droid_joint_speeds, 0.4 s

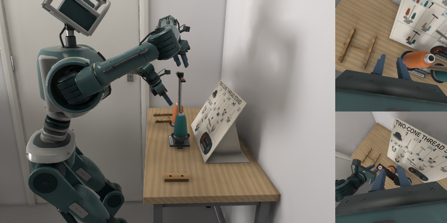R joints 116 11 -88 87 94 -72 -138, 496 91 376, 43 34 -84, 62 -78 0, 32. L joints 65 60 -70 127 -132 80 65, 471 228 153, 56 0 -83, 0 -100 0, 32. Torso joints 354. Base. Camera 126 -1149 594, 22 92 -33, 97 -23 1

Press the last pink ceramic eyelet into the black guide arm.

[0.05, 0.47, 0.09, 0.15, 0.16, -0.14, -0.31, 0.71, 0.00, 0.00, 0.00, 0.00, 0.00, 0.00, 0.00, 0.71, 0.000, 0.000, 0.000, 0.000]
